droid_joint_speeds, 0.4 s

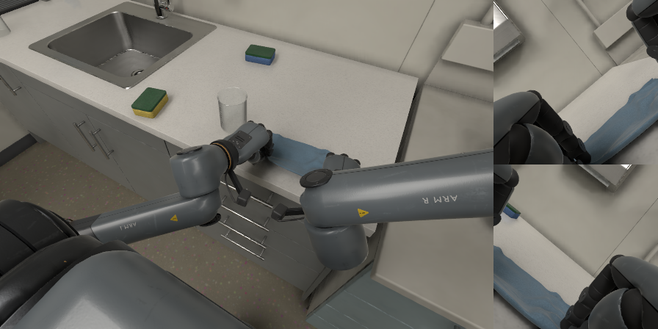R joints 102 33 -104 123 -158 84 -57, 485 46 32, 50 8 -86, 85 13 51, 0, tips 16 36 124, 24 48 124, 6 47 125, -14 43 56. L joints -18 51 -24 138 -16 -43 57, 482 199 30, 51 -7 -86, -85 14 -51, 0, tips 16 -38 124, 24 -50 125, 6 -50 124, -14 -43 56. Torso joints 653. Camera 115 38 491, 53 31 -79, 50 -87 0

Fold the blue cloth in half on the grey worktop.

[0.00, -0.01, 0.00, 0.01, 0.00, 0.01, 0.01, 1.00, 0.000, 0.000, 0.000, 0.000, 0.000, 0.000, 0.000, 0.000, 0.000, 0.000, 0.000, 0.000, -0.02, 0.00, 0.00, 0.01, -0.02, 0.01, 0.00, 1.00, 0.000, 0.000, 0.000, 0.000, 0.000, 0.000, 0.000, 0.000, 0.000, 0.000, 0.000, 0.000, 0.000]
